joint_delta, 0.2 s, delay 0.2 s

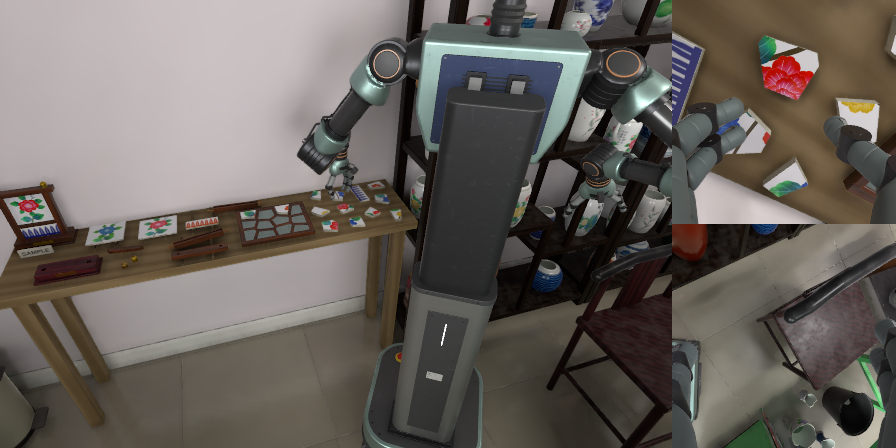R joints -52 52 140 0 -71 127, 274 -381 208, 40 -28 -87, 9 -94 34, 126, tips 0 -75 146, 12 74 147, -12 74 147. L joints -9 35 87 35 -79 -28, 365 450 70, -1 0 -100, -90 44 1, 59, tips 0 39 146, 12 -37 147, -12 -37 147. Torso joints 902. Base. Camera -965 67 946, 77 23 -60, 28 -96 0

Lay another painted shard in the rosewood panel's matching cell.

L603319474320429747501t500500500i500499500m500500500 B500500500
